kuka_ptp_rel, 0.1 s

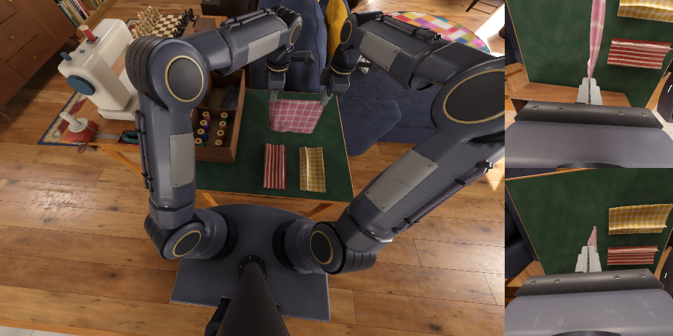R joints -9 29 1 77 -22 74 -76, 536 -202 216, 7 0 -100, -100 -2 -7, 2. L joints -33 45 -3 64 -17 78 126, 532 -20 215, 7 -1 -100, -100 -2 -7, 2. Torso joints 403. Base. Head 6 64. Camera 34 5 655, 43 4 -90, 10 -99 0

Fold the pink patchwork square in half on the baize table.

R: PTP_REL {A1 -1.45, A2 -0.27, A3 0.24, A4 1.09, A5 -0.19, A6 -0.37, A7 2.03}
R: GRIP(3.0)
L: PTP_REL {A1 1.24, A2 -2.08, A3 0.84, A4 2.65, A5 -0.91, A6 -0.92, A7 -0.33}
L: GRIP(3.0)
